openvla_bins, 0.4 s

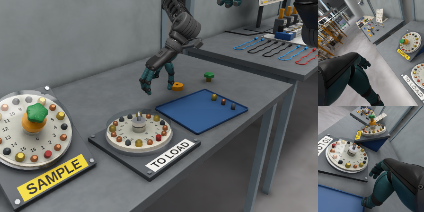R 0 -60 986, -2 88 47, -90 19 -40, 65, tips 15 6 124, 23 87 125, 6 87 125, -10 40 66. L 156 -211 554, -1 88 47, 68 -34 65, 96, tips 15 12 123, 21 -106 124, 4 -106 125, -13 -107 122. Base. Camera 507, 1 -88 -47

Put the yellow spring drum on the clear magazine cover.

153 105 197 127 154 142 176 128 128 128 128 128 128 128 128 128 128 128 128 128 128 128 128 128 128 255 128 128 128 128 128 128 128 128 128 128 128 128 128 128 128
